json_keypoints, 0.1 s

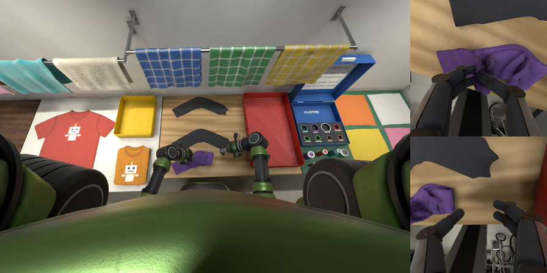R 335 -140 103, 0 14 -99, 0 -99 -14, 52, tips 0 -35 146, 12 34 146, -12 34 146. L 304 109 68, 0 1 -100, 29 -96 -1, 0, tips 0 7 142, 12 -10 145, -12 -10 144. Base. Head 0 69. Camera 87 0 1016, 36 0 -93, 0 -100 0
{"right": {"points": [334.5, -156.8, 221.4, 334.7, -104.6, 107.6, 334.5, -175.7, 97.6], "thumb": [0.0, -35.0, 145.5], "index": [11.5, 33.9, 146.4], "middle": [-11.5, 33.9, 146.3]}, "left": {"points": [304.4, 108.5, 188.1, 306.9, 99.6, 68.1, 301.0, 118.7, 68.2], "thumb": [0.0, 7.0, 141.7], "index": [11.5, -9.9, 144.8], "middle": [-11.5, -9.6, 144.4]}, "base": [0.0, 0.0, 0.000], "head": [0.001, 1.199]}

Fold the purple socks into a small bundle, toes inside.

{"right": {"points": [334.4, -156.8, 221.3, 334.7, -104.4, 107.5, 334.5, -175.9, 97.5], "thumb": [0.0, -35.3, 145.5]}, "left": {"points": [310.0, 92.4, 198.8, 311.9, 82.3, 78.8, 307.2, 101.8, 78.8], "thumb": [0.0, -4.0, 136.7], "index": [11.5, 0.5, 140.5], "middle": [-11.5, -0.7, 140.5]}, "base": [-0.3, 0.0, 0.000], "head": [0.002, 1.197]}
